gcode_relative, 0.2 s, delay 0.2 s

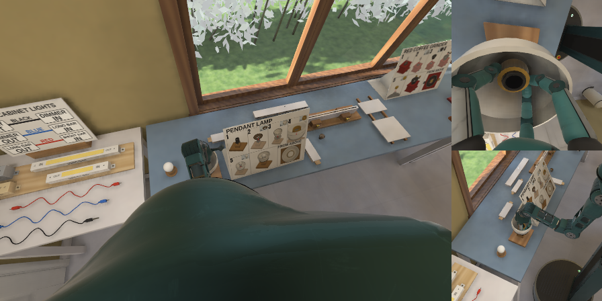R 421 -1 930, -16 8 -98, -89 43 18, 36, tips 0 -57 153, 9 5 153, -10 6 153. Base. Camera 90 -18 1710, 45 -13 -89, -28 -96 0

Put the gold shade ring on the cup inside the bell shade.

G91 G1 X5.3 Y3.1 Z-0.2 A0.0 B0.1 C-15.3 S20.9
